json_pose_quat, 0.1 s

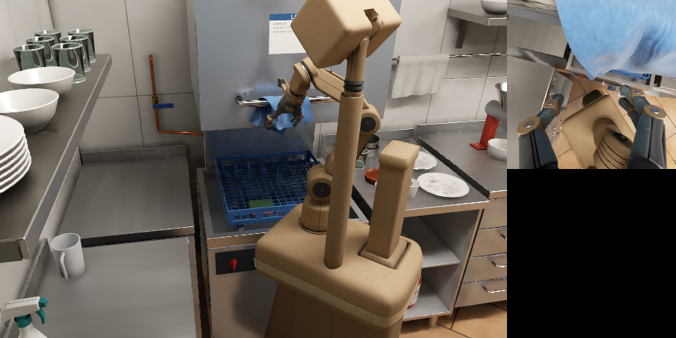R 219 -26 478, 46 -26 -85, -48 -88 1, 75, tips 0 -45 122, 10 44 123, -10 44 123. Camera -407 1038 974, 50 -73 -47, -82 -57 0
{"arm": {"position": [0.219, -0.026, 0.478], "rotation": [0.074, 0.932, -0.235, 0.266], "gripper": 0.075, "thumb": [0.000, -0.045, 0.122], "index": [0.010, 0.044, 0.123], "middle": [-0.010, 0.044, 0.123]}}

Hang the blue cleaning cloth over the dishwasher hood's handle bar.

{"arm": {"position": [0.210, -0.015, 0.470], "rotation": [0.062, 0.946, -0.216, 0.235]}}
